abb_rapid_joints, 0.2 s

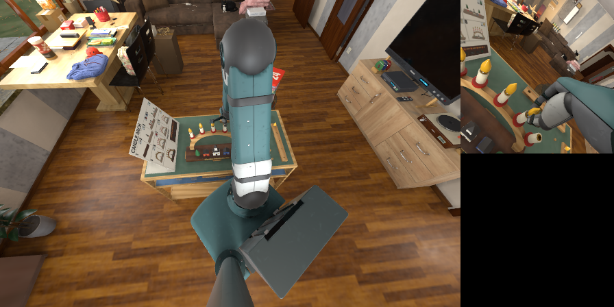R joints 30 22 134 -14 0, 461 -212 1040, 0 0 -100, 87 -50 0, 4, tips 13 33 125, 18 59 126, 7 45 71. Torso joints 775. Base. Camera -9 131 1709, 38 -31 -87, -63 -77 0
MoveAbsJ [29.7,22.2,134.2,-13.6,0.0], vmax, fine, tool0;
g_MoveTo 4.1;
Set_thumb [12.6,32.6,124.9];
Set_index [18.2,58.6,126.1];
Set_middle [6.5,44.9,70.7];
Set_torso [774.7];
Set_base [0.0,0.0,0.0];

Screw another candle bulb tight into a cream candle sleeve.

MoveAbsJ [29.7,22.3,134.2,-13.6,0.0], vmax, fine, tool0;
g_MoveTo 0.0;
Set_thumb [17.9,40.6,122.4];
Set_index [16.8,52.0,123.6];
Set_middle [6.5,44.8,70.2];
